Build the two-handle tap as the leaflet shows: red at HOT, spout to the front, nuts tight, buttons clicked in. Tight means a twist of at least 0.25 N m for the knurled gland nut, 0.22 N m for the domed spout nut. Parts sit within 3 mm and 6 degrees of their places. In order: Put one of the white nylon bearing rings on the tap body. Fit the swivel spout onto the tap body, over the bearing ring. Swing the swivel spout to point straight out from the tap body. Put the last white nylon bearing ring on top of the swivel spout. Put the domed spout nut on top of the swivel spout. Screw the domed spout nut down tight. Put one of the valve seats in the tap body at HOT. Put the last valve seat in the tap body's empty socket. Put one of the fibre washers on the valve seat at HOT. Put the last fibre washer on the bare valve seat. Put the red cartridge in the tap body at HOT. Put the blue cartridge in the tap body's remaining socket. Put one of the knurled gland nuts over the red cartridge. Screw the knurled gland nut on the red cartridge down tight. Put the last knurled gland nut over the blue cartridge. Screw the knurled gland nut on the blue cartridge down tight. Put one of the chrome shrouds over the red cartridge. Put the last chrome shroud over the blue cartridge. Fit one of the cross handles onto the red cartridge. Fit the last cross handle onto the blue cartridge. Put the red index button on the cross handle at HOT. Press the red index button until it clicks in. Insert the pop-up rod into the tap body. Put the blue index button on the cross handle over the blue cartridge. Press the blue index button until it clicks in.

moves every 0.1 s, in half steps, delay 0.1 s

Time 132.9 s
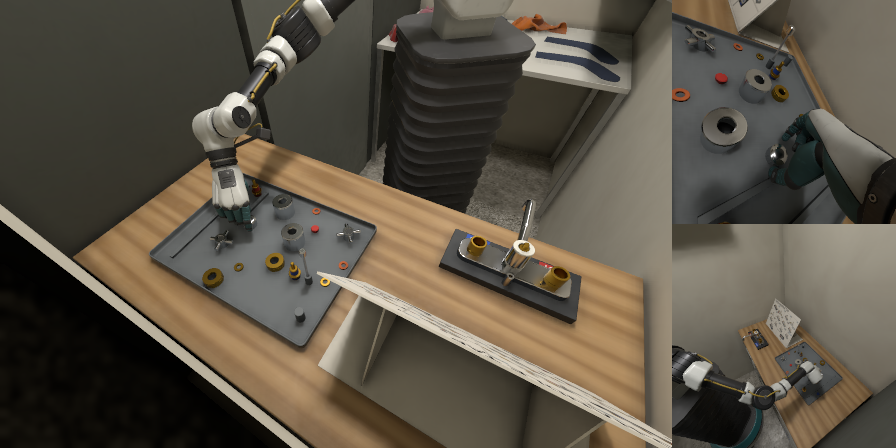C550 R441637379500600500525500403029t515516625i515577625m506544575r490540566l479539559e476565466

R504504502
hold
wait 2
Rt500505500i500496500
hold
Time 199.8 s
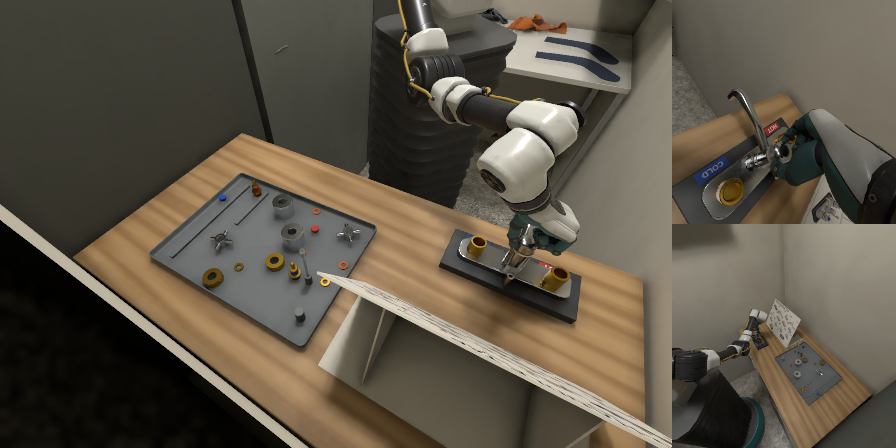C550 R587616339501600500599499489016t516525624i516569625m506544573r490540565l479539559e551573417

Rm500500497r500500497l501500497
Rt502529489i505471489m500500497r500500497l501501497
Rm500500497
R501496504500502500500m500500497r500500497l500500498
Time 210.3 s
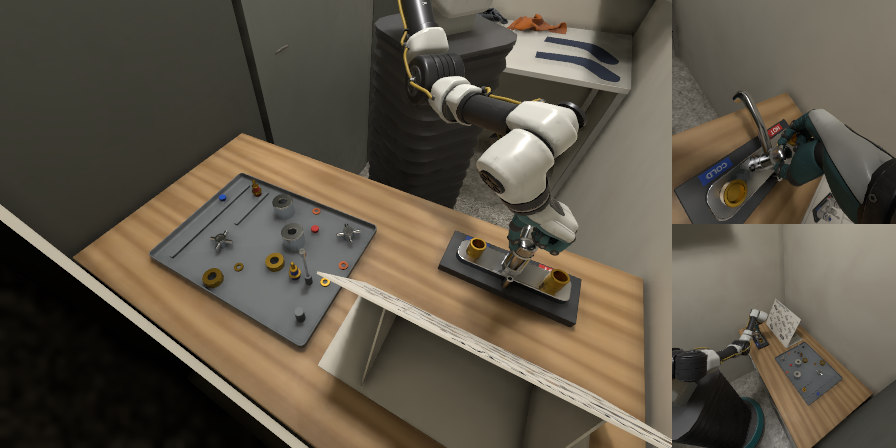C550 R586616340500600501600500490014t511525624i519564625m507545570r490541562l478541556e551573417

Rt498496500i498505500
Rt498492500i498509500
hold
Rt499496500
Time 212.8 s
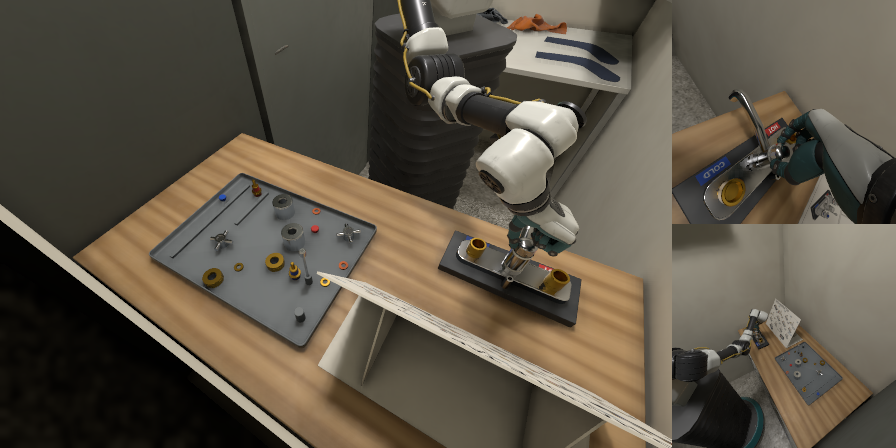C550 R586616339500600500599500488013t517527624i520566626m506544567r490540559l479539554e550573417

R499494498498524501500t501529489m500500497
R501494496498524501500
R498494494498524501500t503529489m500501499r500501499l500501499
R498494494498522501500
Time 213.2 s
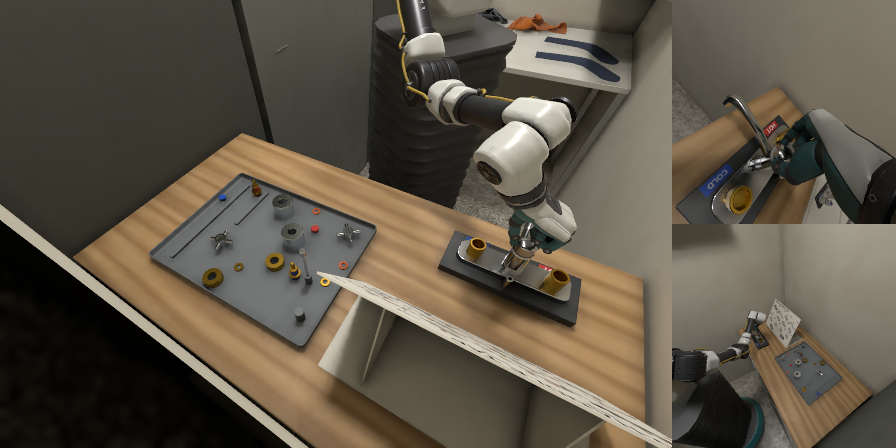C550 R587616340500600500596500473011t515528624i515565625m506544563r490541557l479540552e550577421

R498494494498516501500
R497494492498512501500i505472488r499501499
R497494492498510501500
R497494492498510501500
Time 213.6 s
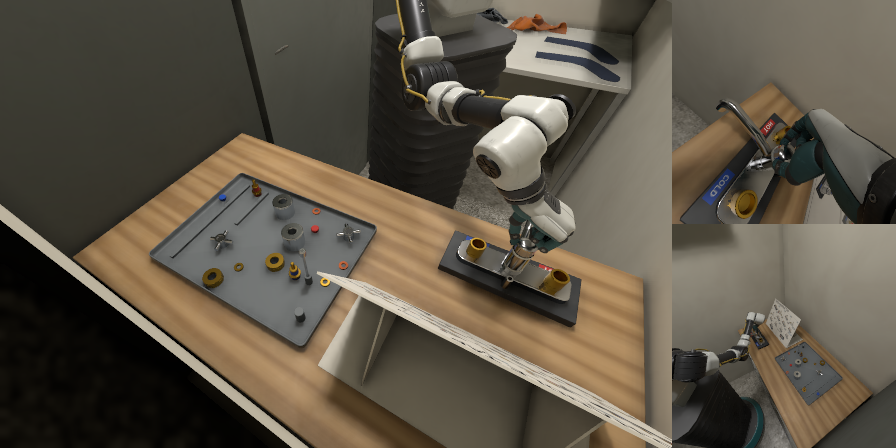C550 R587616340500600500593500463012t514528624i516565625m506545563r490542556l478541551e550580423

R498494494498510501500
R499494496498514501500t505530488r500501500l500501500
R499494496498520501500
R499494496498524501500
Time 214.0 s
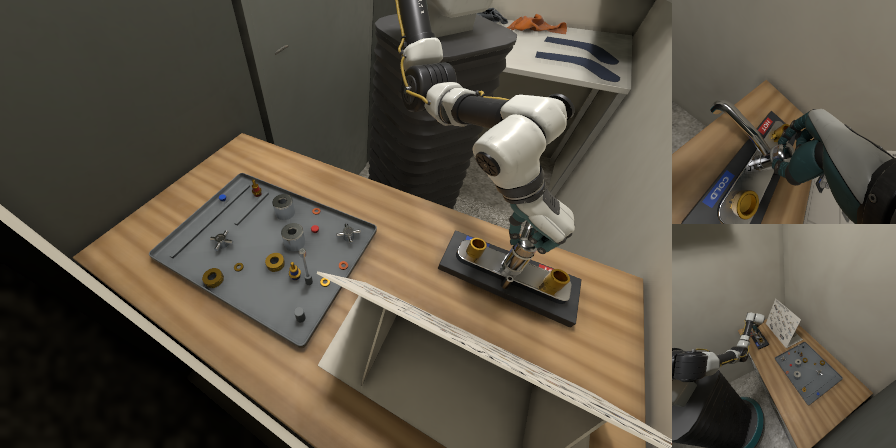C550 R587616340500600500590500457011t514528624i519565625m506545563r490542556l478542551e551581424

R498494494498524501500
R498494494498520501500t509530488
R496494495499514503500
R496494495499512503500
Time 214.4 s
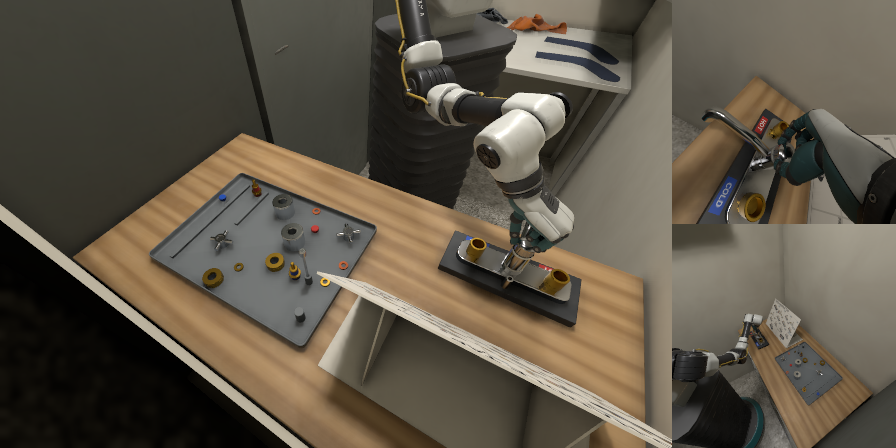C550 R587616340500600500583500445011t512528624i520564625m506545563r490543556l478542551e552583427

R496494493499512503500t505526489
R491494492498510501500t497518493i502473488
R488494496498510501500t494508497i501479490
R485494499497514503500t494509497i502479490
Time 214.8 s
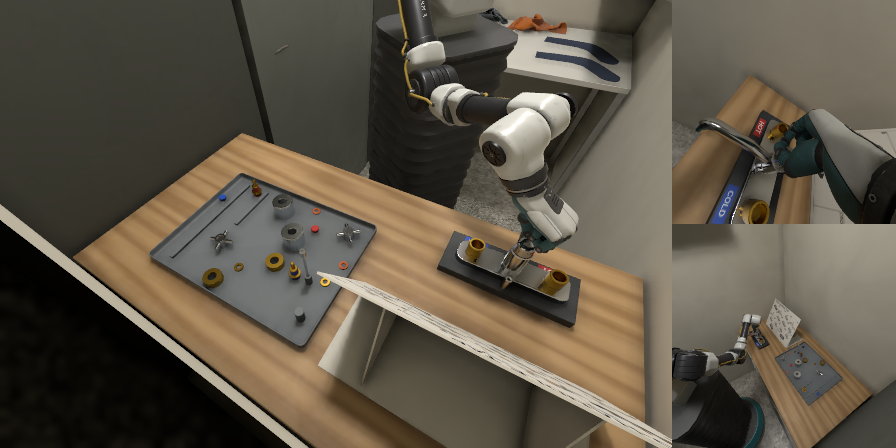C550 R588616339501600501579500439000t524549617i518555623m506545563r490543556l478542551e553584428

R485494499499518503500t495510496i504478490
R489494498499522503500t495510496
R489494498499524503500t495511495i503476488
R488494496499526503500i505476488
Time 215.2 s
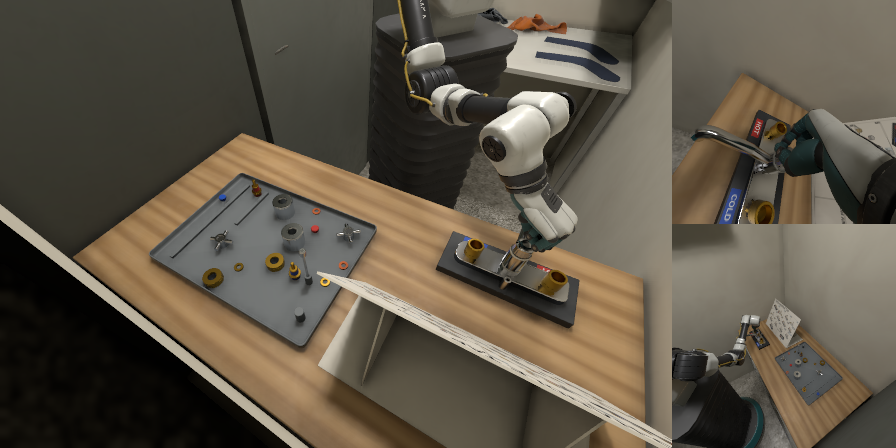C550 R588616340501600500572500431000t523550618i516555623m506545563r490543556l478542551e554585430

R487496498498526501500t496512494i505476488
R487496498498526501500
R489496498499524503500t492491506i499506502m500499511r500497510l501497509
R489496498499518503500
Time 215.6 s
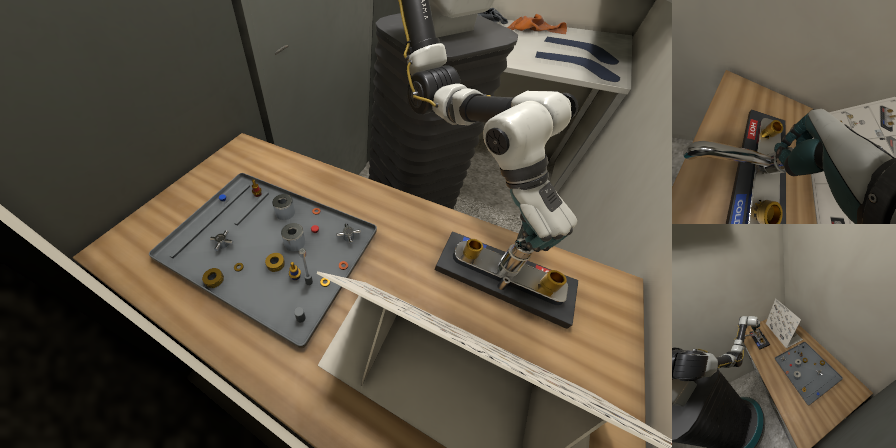C550 R588616339501600500560499420000t523550618i516554624m506545563r490543556l478542551e556587433

Rt493493505
Rt495497501i500499500l500500502
R491498499t496510496i502485495m500500499r500501498l500500498
Rt498520490i505474489m500500497r500500497
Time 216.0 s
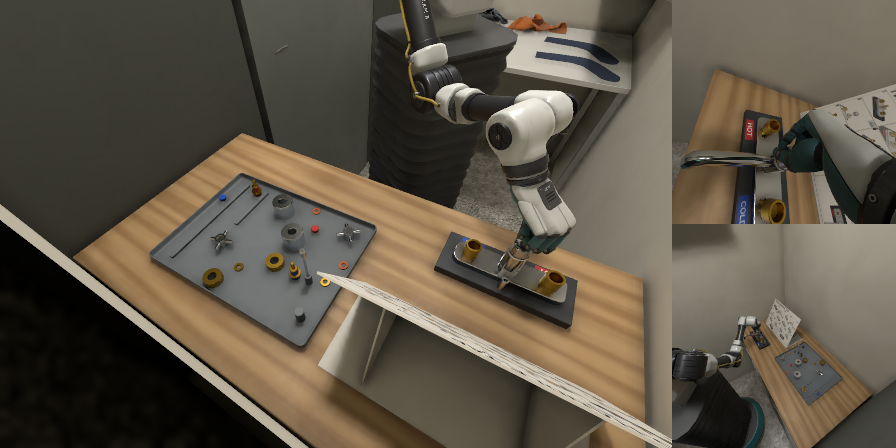C550 R587616339501600500553499415000t521545623i516559625m506543574r490540566l479539560e557587434

Rt498524487i505471486l501500497
Rm500500497r500500497l501501497
R494492502t498520489i505475487
R500484506t496504496i502489494m500499500r500501500l501500500
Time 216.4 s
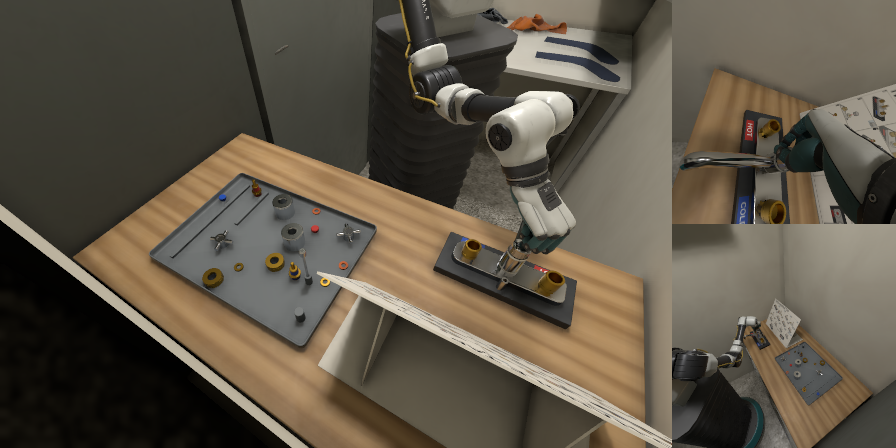C550 R587616339501600500553499415000t522549622i517555625m506544571r490540563l479539556e557587434

R505476507501498502500t494480502i499511500m500500502r500500502l500499502
R501472504501490502500t493464504i498524501m500499503r500500504l500499503
R498474501500482500500t494467504i499523502m500500502r500500502
R497482499500476500500m500500502r500500502l500500502
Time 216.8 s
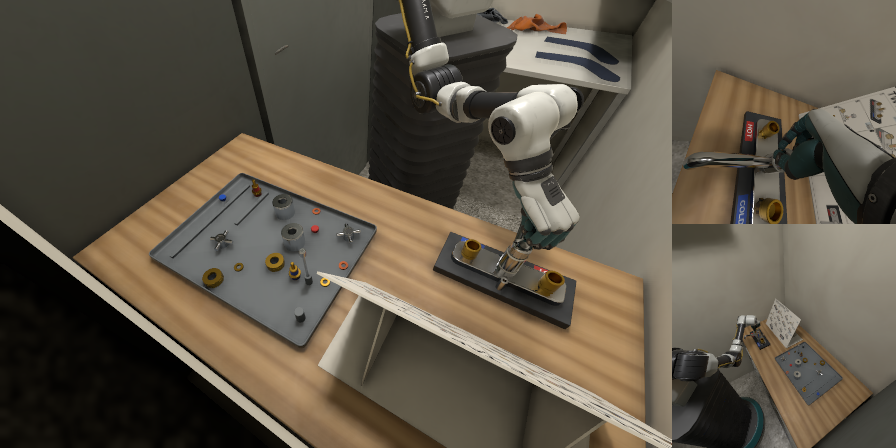C550 R587613340500600500555500417006t517533623i516565625m506543572r490540564l479539558e558587433

R497490497500476500500i500505500
R497494497500476500500
R495494498500476500500
R496494499500476500500
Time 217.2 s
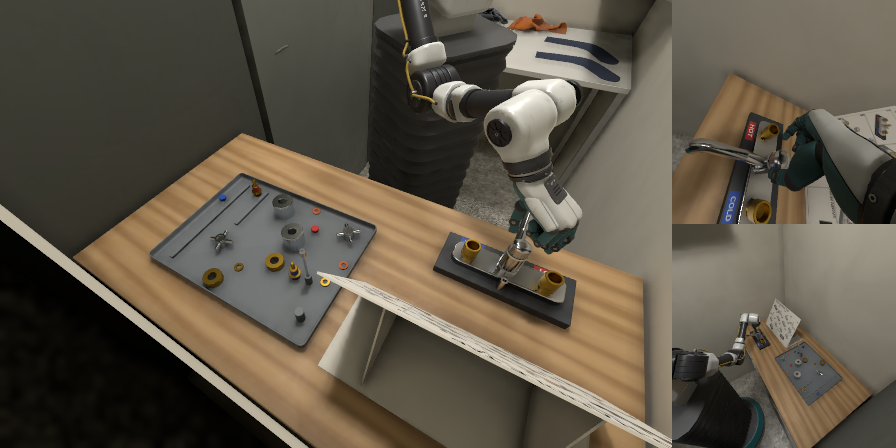C550 R586611338500600500570500428032t515514624i515579625m506543574r490540566l479539559e554584428

R496496499500476500500
R495496498500476500500
R495496498500474500500
R495496498500474500500
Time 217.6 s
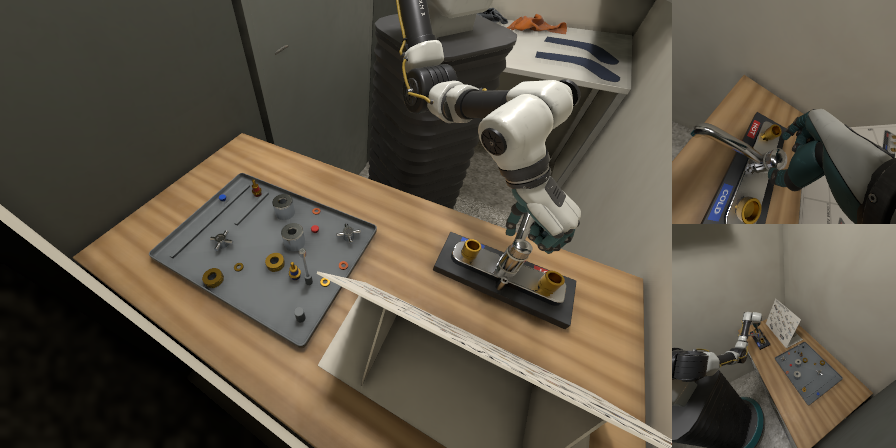C550 R585611338500600500580500440032t515514624i515579625m506543574r490540566l479539559e552582426

R496496499500478500500
R497494499500482500500
R498496501500486500500
hold
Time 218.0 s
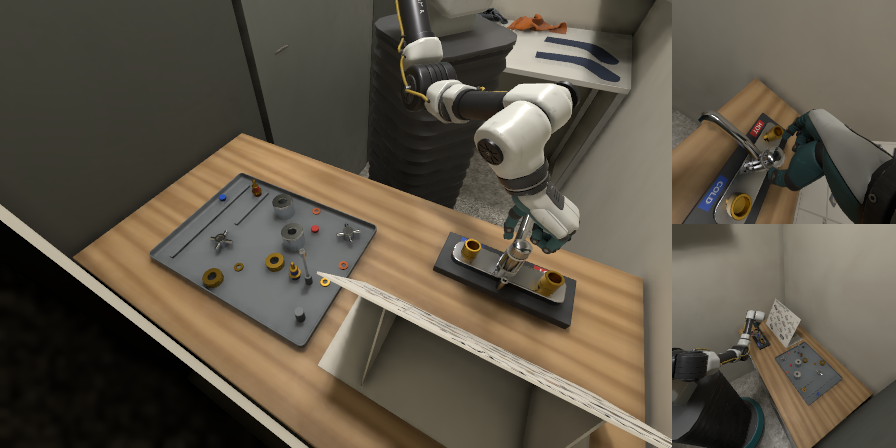C550 R584611337499600500589501454032t515514624i515579625m506543574r490540566l479539559e550579421

R501496502
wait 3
Rt500499500i500502500m500500502
Rt500492501i502510501m499502516
Rt500483501i505517501m498515537
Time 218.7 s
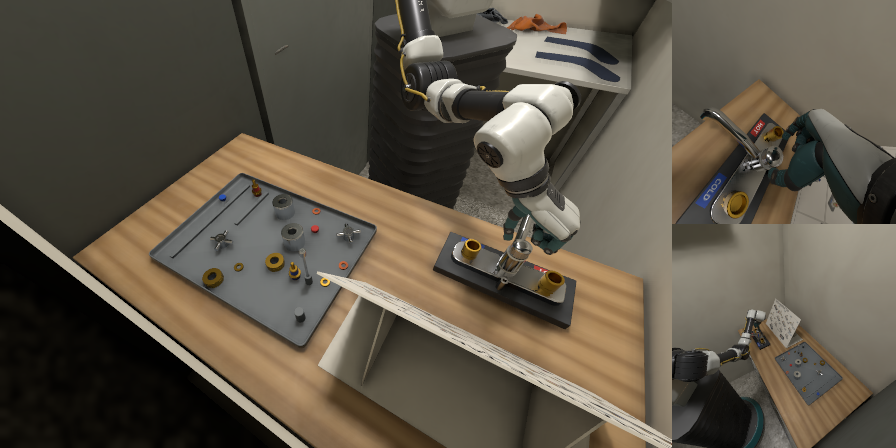C550 R584610337500600500590501456032t515514624i515580625m506543574r490540566l479539559e550578421

Rt500478499i506521499m499546546
Rt500482498i506516498m501558533
Ri504509498m502547513
Rm501523501
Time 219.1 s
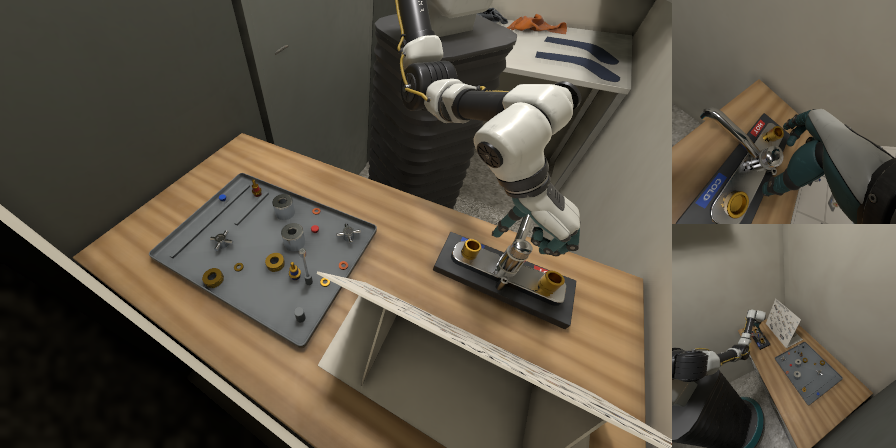C550 R584611337500600500590501456086t515492624i521603625m505583624r490540566l479539559e550578421

hold
hold
Rm500501500
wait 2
R501500504500498500500t500506501i500496501m500496500
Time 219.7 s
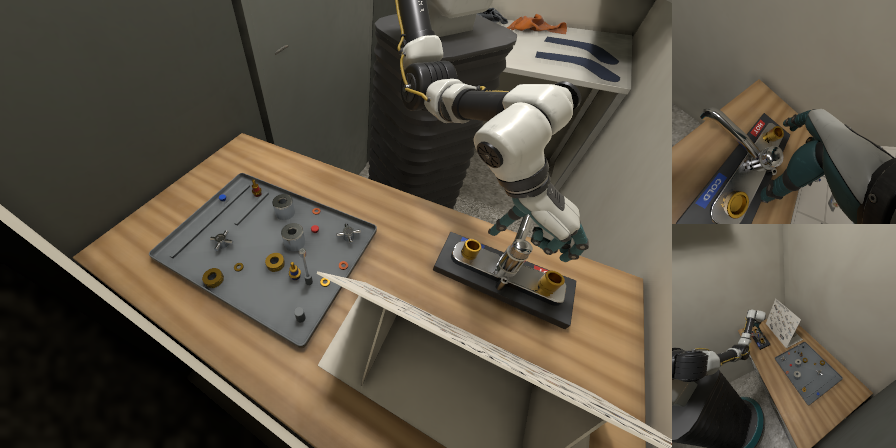C550 R584611337500600500590501456096t515488623i523605624m506606625r490540566l479539559e550578421

R499504504t500509501i500495501m500495500
R499506504t500508501i500496500m500495500
R499506504t500506500i500500499m500495500
R499506504t500506500i501503498m500495500
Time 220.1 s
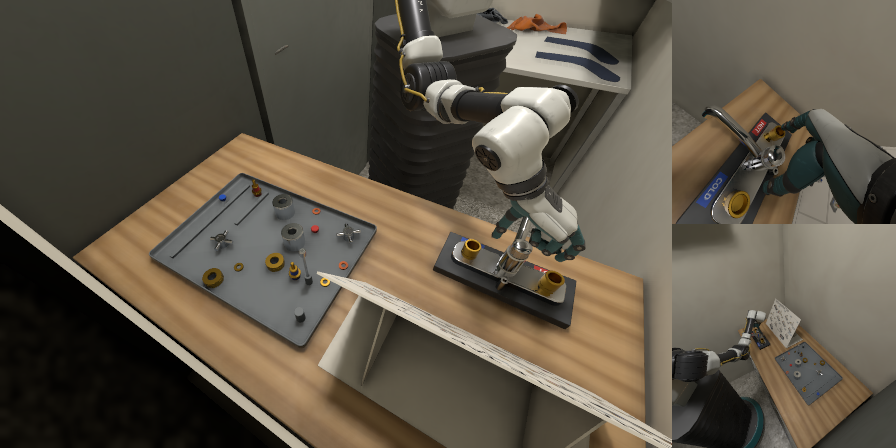C550 R584612337500600500590501457087t515497624i523596627m506601625r490540566l479539559e549578421

R499506504t500506500i501503498m500495500
R499506504t500506500i501504498m500495500
R501504502497500499500t500506500i500504498m500495500
R501504502t500506500i500509498m500495500
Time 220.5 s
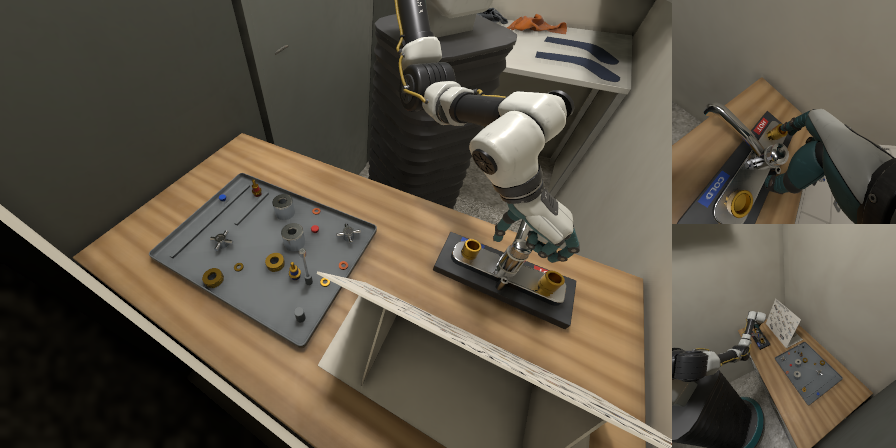C550 R583614337500600500590500457076t515504624i524595627m506595625r490540566l479539559e549579422

R499504504t500505500m501495500
R499506504t500505500m501495500
R499506504t500504500m500495500
Rt500504500m500495500
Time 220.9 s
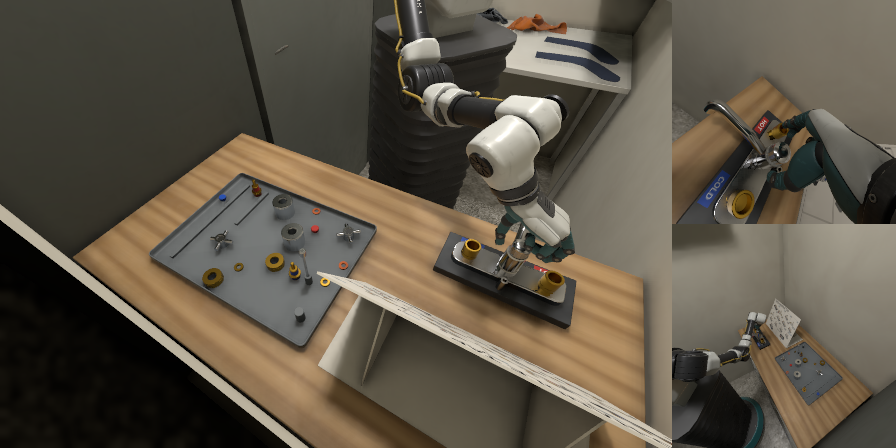C550 R583616337500600500590500457070t515510624i523602626m507588625r490540566l479539559e549580423

Rt500503500m500495500
Rt500503500m500495500
Rt500503500m500495500
Rm500495500
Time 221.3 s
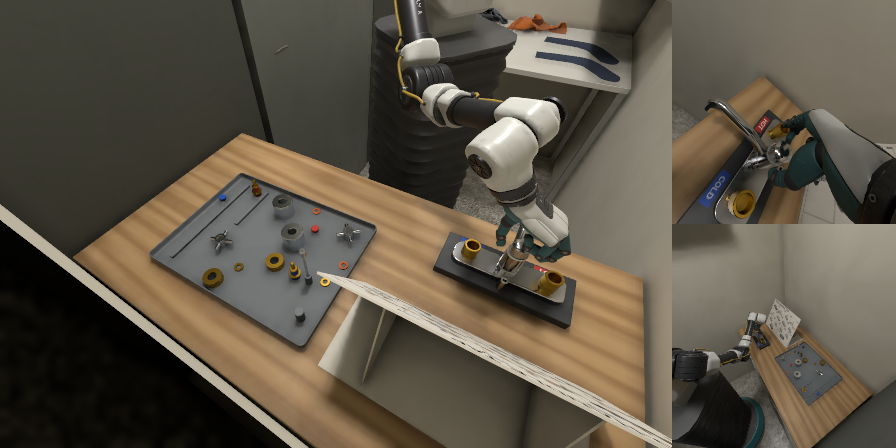C550 R583616337500600500590500457063t515514624i523602626m506582625r490540566l479539559e548580423

Rt500502500m500495500
Rt500498500m500495500
Rm500495500
Rm500495500
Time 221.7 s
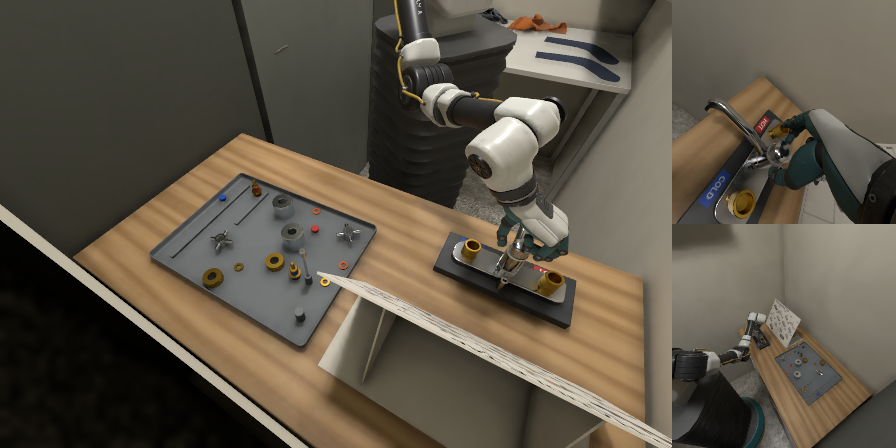C550 R583616337500600500590500457059t515515624i523602626m506576625r490540566l479539559e548580423

Rm500495500
Rt500499500m500495500
Rm500495500
Rm500495500
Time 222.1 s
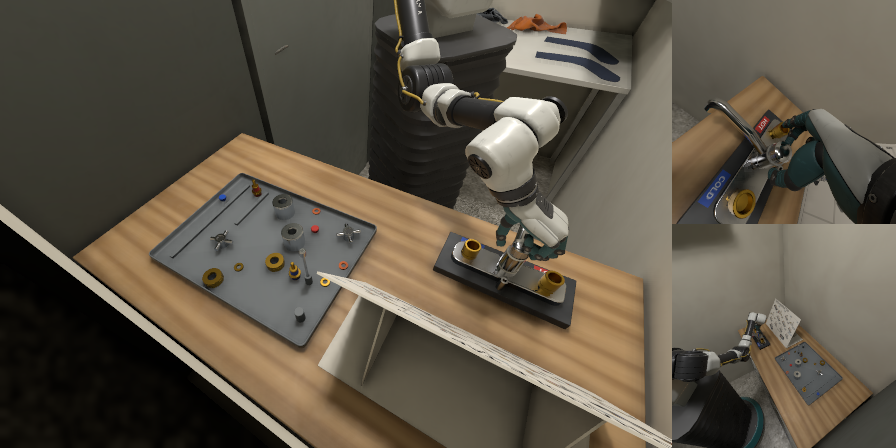C550 R583616337500600500590500457057t515513624i523602626m506570625r490540566l479539559e548580423

Rt500502500i500501500m500499499
Rt500510499i500497501m500496498r500500499l500500499
Rt501519497i500491502m500492496r500500497l501500497
Rt502524495i499488503m499489496
Rm499489496r500500497l501501497
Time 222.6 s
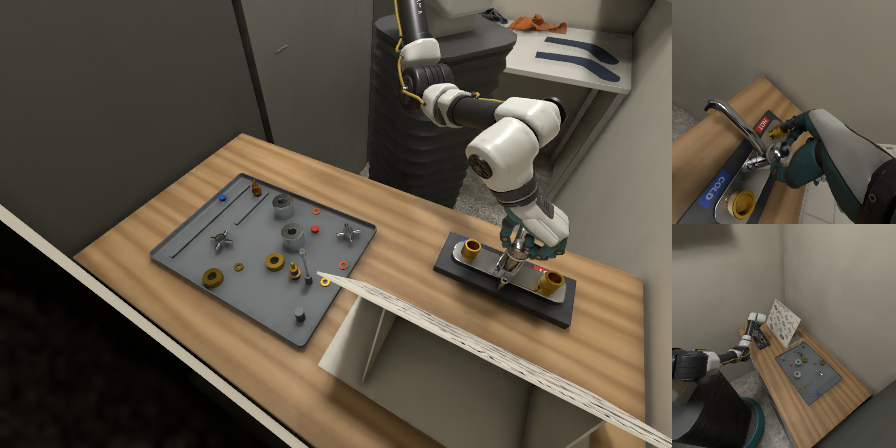C550 R583616337500600500590500457040t516525623i523594628m506568624r490540563l479539557e548580423

Rt501517496i500491500m499485496r500500497l501500498
Rm500485495l500500498
Rt501517495i500496499m500484494r500500497l500500498
Rt501518495i500499500m500483494l500500498
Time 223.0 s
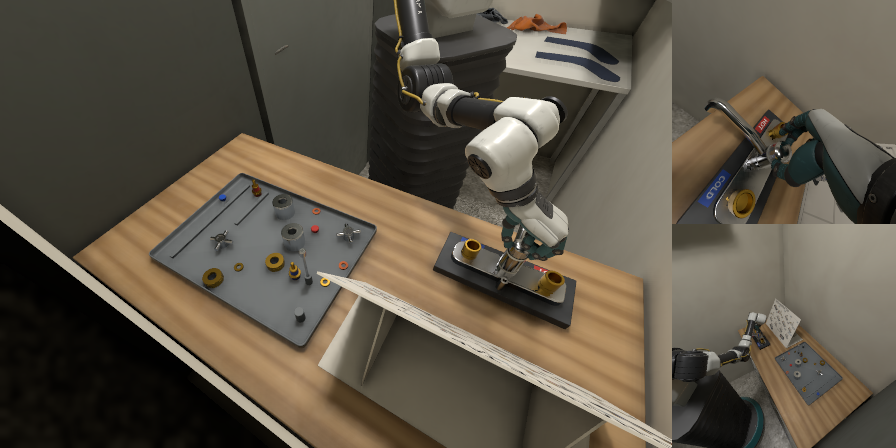C550 R583616337500600499590500457035t516527623i523585628m506568625r490540561l479539555e548580423

Rt501521494i500496499m499480493r500501497l500501498
Rl500501498
Rt501522493i500497499m498479493
Rt501524492i500497499m499478492r500501499l500501499
Rt501525492i500497499m499477491l500501499
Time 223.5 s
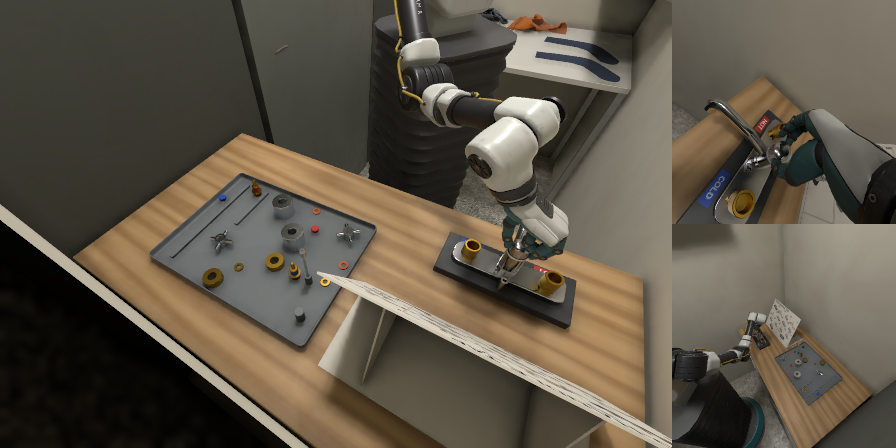C550 R583616337500600499590499457032t516527623i523580627m506567626r490541557l479541552e548580423

hold
Rr499501499
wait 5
R501498504500506500500
R501498504500514500500
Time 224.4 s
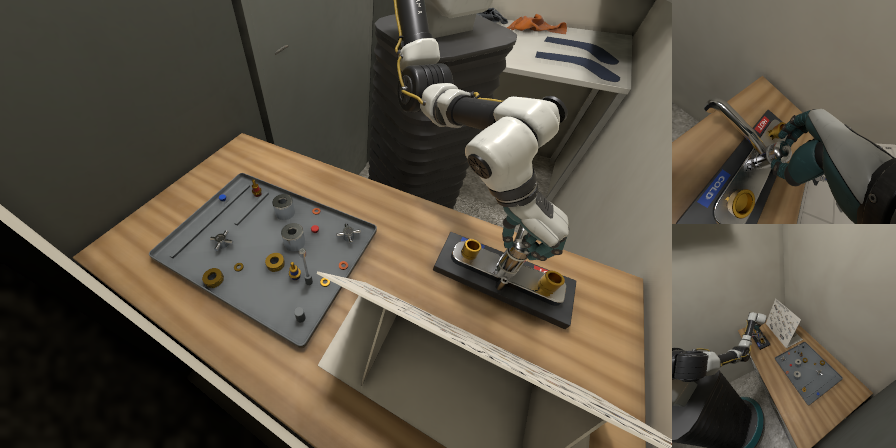C550 R583616337501600499590499456030t516527624i523578626m506567627r490542556l478542551e548580423

R501498504500518500500
R504498505500518500500
R504498505501518502500
R503498503501518502500
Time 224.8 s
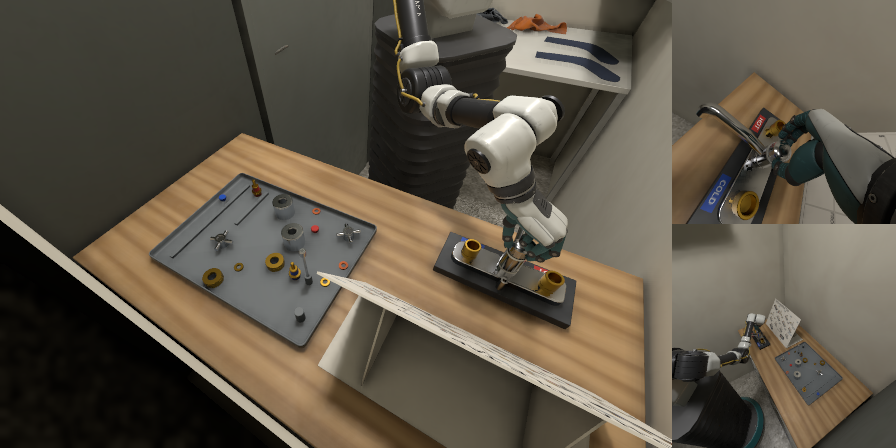C550 R583616337501600499584499446029t515528624i523578626m505566627r490542556l478542551e549582425

R503496503500518500500
R503496503500518500500
R504496505500516500500
R504496505500518500500t503523492m500477489r500501500
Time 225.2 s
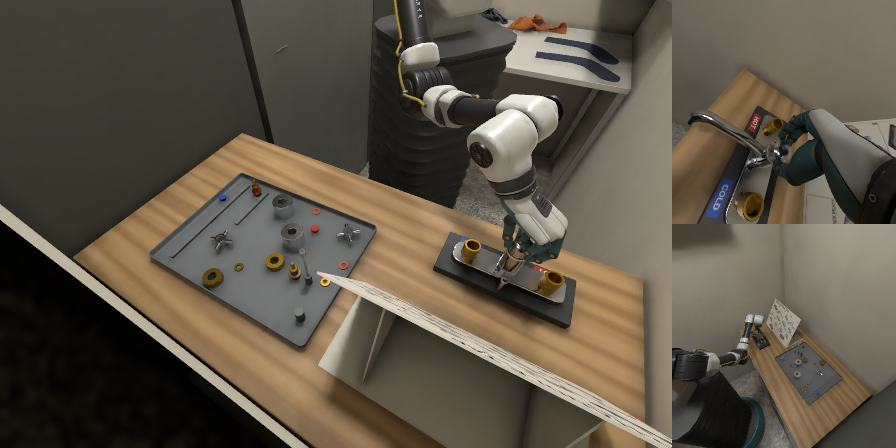C550 R583616337500600499577500436029t513528623i523578626m506566627r490542556l478542551e550584428

R503496503500518500500
R504496505500518500500
R505496507502518499500
R507496508502518499500
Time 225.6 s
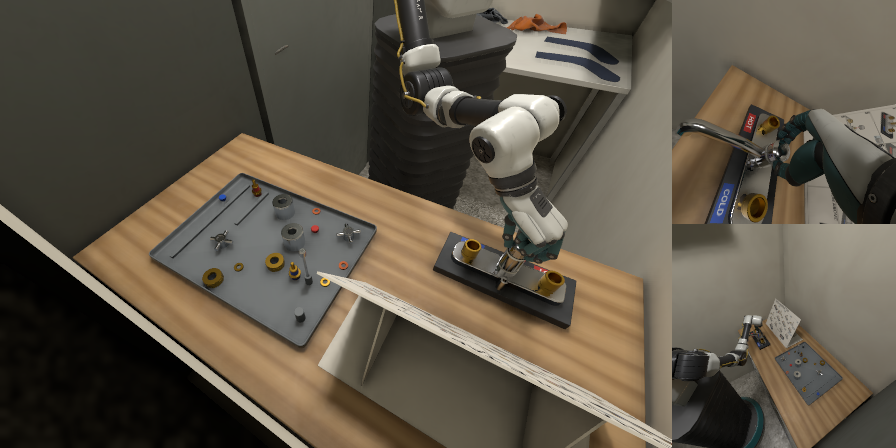C550 R582616337500600499569499428029t513528623i524578626m510567627r490543556l478542551e551585429

R506496506500518500500t506523492
R505496507500518500500
R505496507500518500500t509524492m494476489
R505496507500518500500
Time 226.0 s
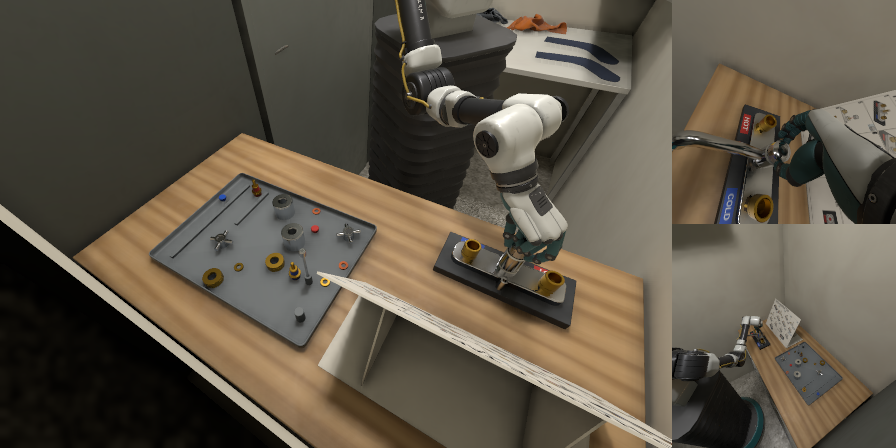C550 R583616337500600499560499420030t511528623i524578626m511567627r490543556l478542551e553587431

R505496507500518500500t510523493
R510496505501516497500t509526492i500495499m502477491
R514494504501510497500t504525491m504483494
Rt503524491i500495499m501485495
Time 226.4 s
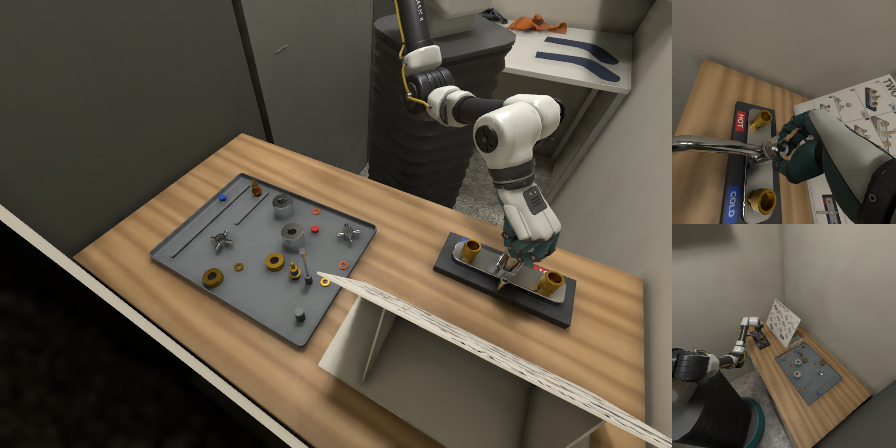C550 R580616337499600499549500413014t516534623i523574625m507553624r490543556l478542551e554587433

Rt502525490i499496499m498485494
hold
hold
R519494506499500498500i500496500m501493496
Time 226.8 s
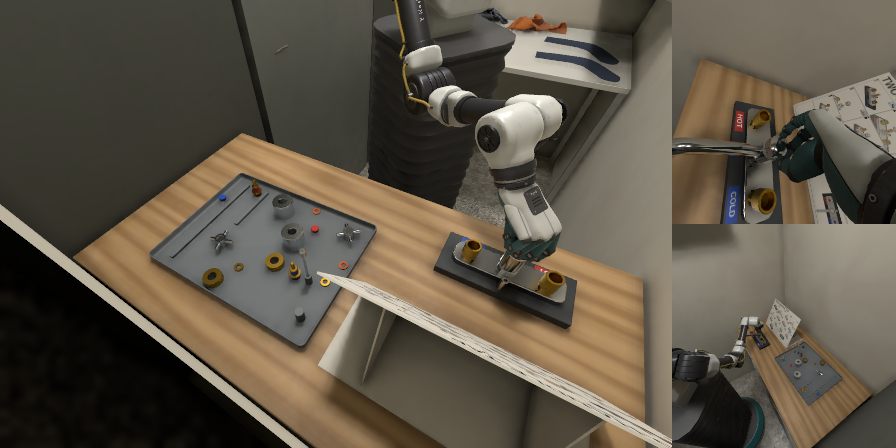C550 R581616337499600500549500413008t511537622i522574625m503545622r490543556l478542551e555587433

Rt507524491i500493499m501491496
Ri500492498
Rt506524491i500490498m500489494
Rt505525490m498487493
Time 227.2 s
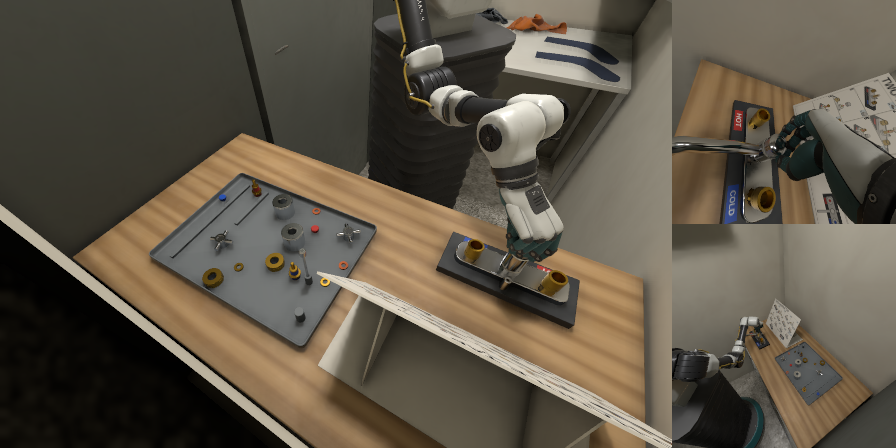C550 R581616337499600500549500413007t513537623i523574624m506545623r490543556l478542551e555587433

R503496503500500500500
Rt504526489
Ri499490498
Rt503526489i499489498
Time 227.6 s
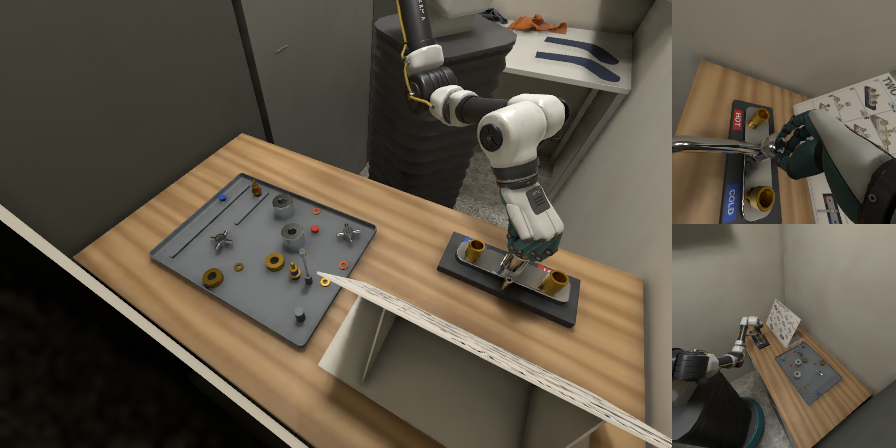C550 R581616337499600500548500413006t514538623i523574625m506544624r490543556l478542551e555587433

hold
R501496502500500500500t504527489i499490499
Rt504527488i499490498
Rt504526488i499489498m498489493
hold
R501496502m497490493
Rt504525488
hold
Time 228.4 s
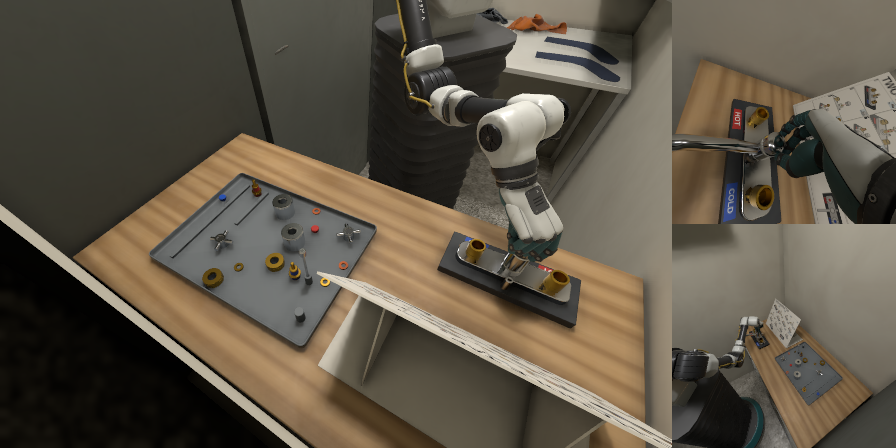C550 R581616337499600500548501412005t516540623i524575625m507544624r490543556l478542551e555587433

Rt504524488
Rt504523488
Rt503521488m496492494
hold
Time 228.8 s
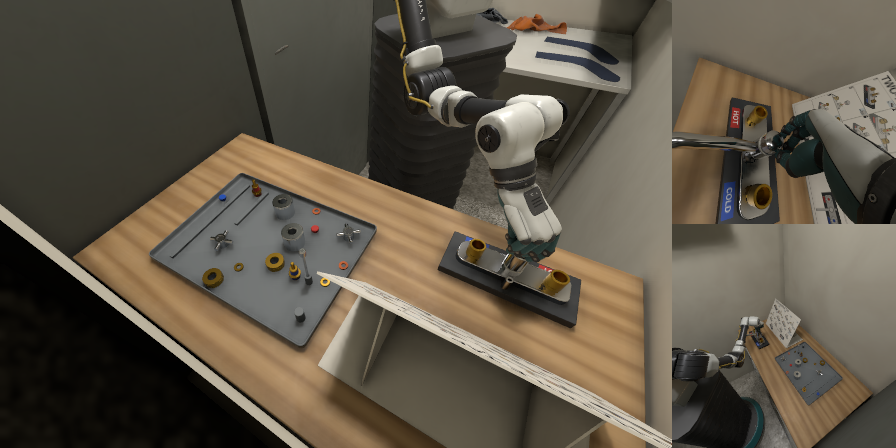C550 R580616337499600500548501412000t518545621i523572625m506541622r490543556l478542551e554587433

R508494506t503516490m497496497
Ri499493499
Rt502507495i499495499m498503501r500500501l500500501
Rt500488501i500501500m499520505r500497503l500500503
Rt499471504i501505501m499535507r500497506l500499505
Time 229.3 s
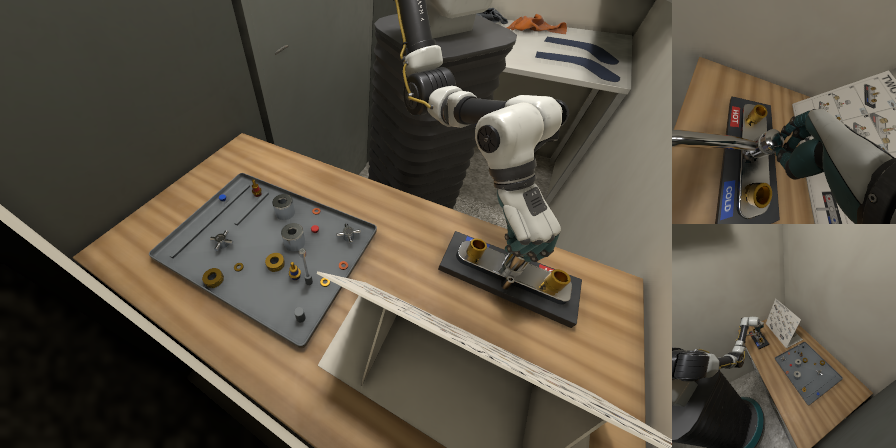C550 R580617337499600500548501412000t518545619i522571624m505542621r490543557l478542552e554588433

Rt500467504i501506501m499532505r500498507l501498507
Rt499476503i501505501m500521501r500500506l501498505
Rt499491500
Rt499500500i501500500m501503499l500500501
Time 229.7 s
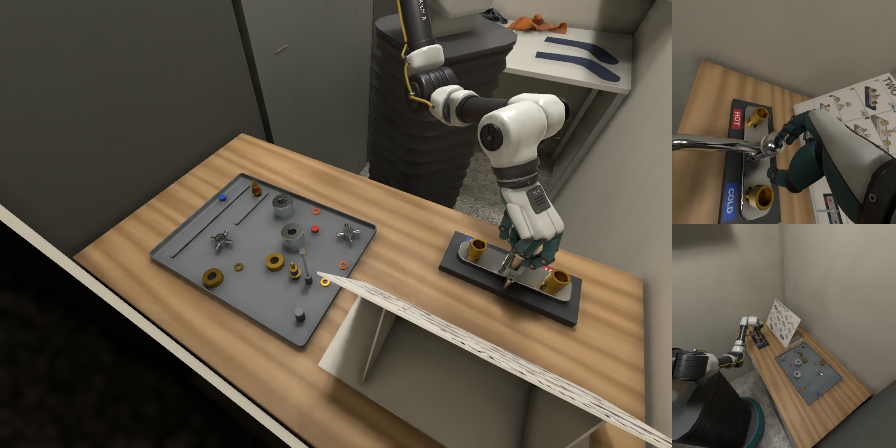C550 R582616337499600500548501413050t517513624i524578626m504578627r490540565l479539559e555587433

Rr500500501l500500501
Ri500499500
Rt499501501m501499500
Rt499501501
hold
Rt499502500m500499499
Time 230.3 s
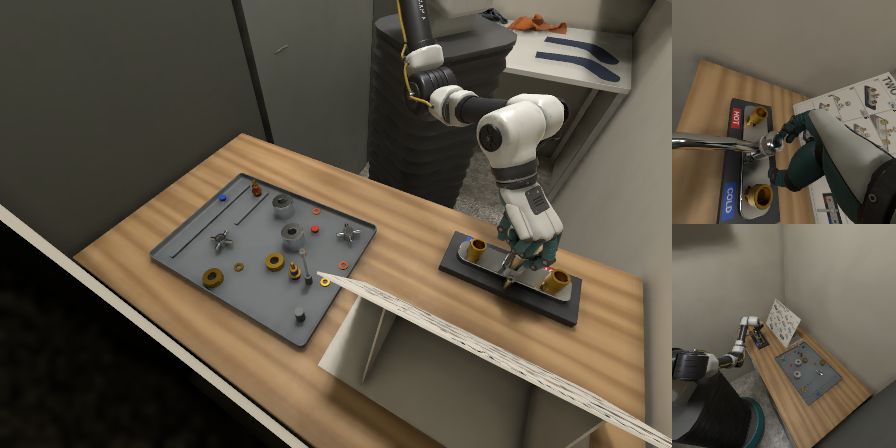C550 R581616337499600500548501413048t515515624i524577626m506578626r490540566l478539560e555587433

hold
R506496504500494500500t500501500
R512496504499486498500
R512496504499478498500
R507496502499470498500
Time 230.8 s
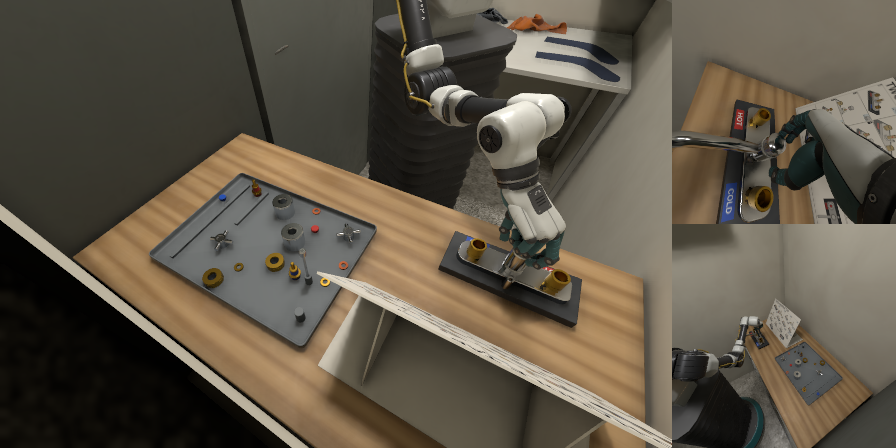C550 R583616337500600500554500416046t515516624i524577626m506577625r490540566l478539560e555587433

R503496501500466500500
R501496502500464500500
R499496504500462500500
R501496504500460500500
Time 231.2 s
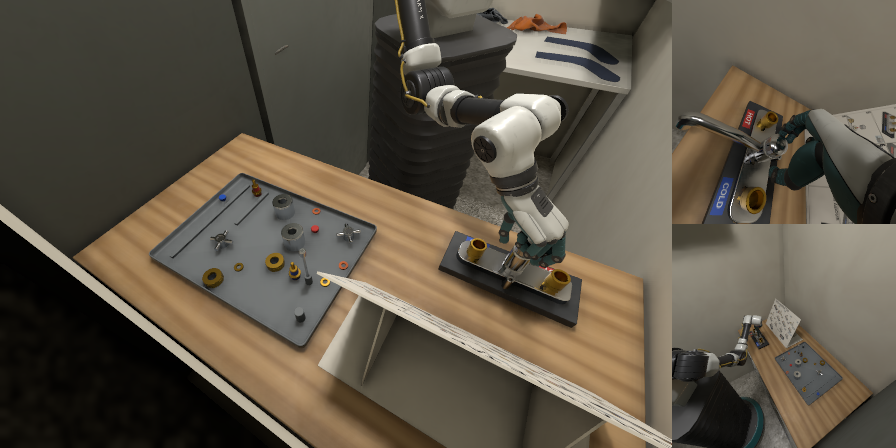C550 R583616337500600500572500431046t515516624i524578626m506577625r490540566l478539560e552585429

R501496504500464500500i500499499
R501496504500466500500i500498499
R501496504500472500500
R499496503500480500500
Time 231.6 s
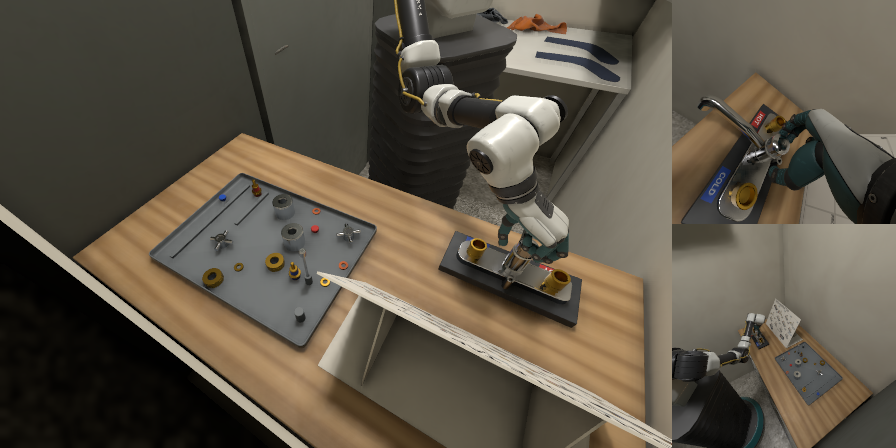C550 R583616337500600500587500451047t515516624i524579625m506577625r490540566l478539560e549582425

Ri499497500
Ri499496500
hold
Ri500495500
Ri500494500
hold
